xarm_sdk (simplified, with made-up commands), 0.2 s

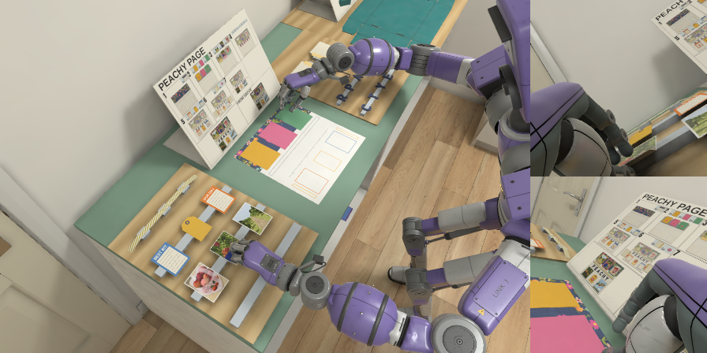R 641 -233 64, 31 33 -89, 86 30 41, 9, tips 15 29 125, 15 63 126, 6 44 75, -10 40 66. L 703 267 32, 66 -27 -70, -66 25 -71, 9, tips 15 -34 124, 24 -57 125, 7 -58 125, -10 -40 66. Base. Camera 581 652 947, 8 -56 -82, -99 -15 0
right.set_servo_cartesian([641.0, -232.7, 64.1, 155.2, -11.3, 114.3])
right.set_gripper_position(82)
right.move_thumb(14.9, 29.3, 124.6)
right.move_index(15.1, 63.3, 125.7)
right.move_middle(6.2, 43.7, 74.8)
right.move_ring(-9.9, 40.4, 65.9)
left.set_servo_cartesian([702.7, 266.9, 32.2, -134.7, -0.7, -111.3])
left.set_gripper_position(75)
left.move_thumb(15.4, -34.0, 124.4)
left.move_index(23.5, -57.4, 125.4)
left.move_middle(6.5, -57.7, 125.4)
left.move_ring(-10.0, -40.0, 65.8)
base.move(0.0, 0.0, 0.0)

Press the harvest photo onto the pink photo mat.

right.set_servo_cartesian([640.5, -232.7, 63.9, 155.1, -11.2, 114.2])
right.set_gripper_position(88)
right.move_thumb(14.9, 29.0, 124.6)
right.move_index(14.7, 64.0, 125.7)
right.move_middle(6.1, 43.5, 74.7)
right.move_ring(-9.9, 40.4, 66.0)
left.set_servo_cartesian([703.9, 265.5, 33.4, -134.9, 0.2, -111.3])
left.set_gripper_position(0)
left.move_thumb(15.4, -39.1, 124.4)
left.move_index(23.6, -52.3, 125.5)
left.move_middle(6.5, -52.2, 125.5)
left.move_ring(-10.0, -40.1, 66.3)
base.move(0.0, -0.1, 0.0)
